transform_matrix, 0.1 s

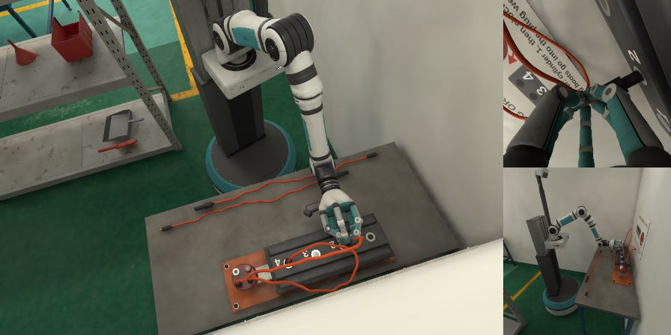R 807 -72 992, 94 -35 3, 35 94 -2, 9, tips 0 -7 141, 10 -8 145, 9 11 144, -12 11 146, -10 -7 144. Base. Camera 853 -335 1828, -42 16 -89, 52 85 -9
matrix: 0.021 0.352 0.936 0.807 -0.029 0.936 -0.351 -0.072 -0.999 -0.019 0.030 0.992; gripper: 0.009; thumb: 0.000 -0.007 0.141; index: 0.010 -0.008 0.145; middle: 0.009 0.011 0.144; ring: -0.012 0.011 0.146; little: -0.010 -0.007 0.144
base: 0.000 0.000 0.000

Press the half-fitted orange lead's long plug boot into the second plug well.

matrix: 0.018 0.351 0.936 0.805 -0.028 0.936 -0.351 -0.071 -0.999 -0.020 0.026 0.975; gripper: 0.000; thumb: 0.000 0.001 0.136; index: -0.010 0.003 0.129; middle: -0.005 -0.007 0.129; ring: 0.006 -0.008 0.128; little: 0.009 0.004 0.129
